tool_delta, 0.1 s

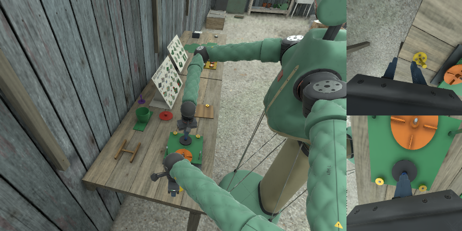R 92 843 783, 0 100 0, -97 0 -24, 0. L 15 823 420, 0 100 1, 6 -1 100, 36. Base. Camera 944, 1 66 75, 100 -2 0

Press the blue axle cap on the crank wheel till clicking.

R500500502 L500500500
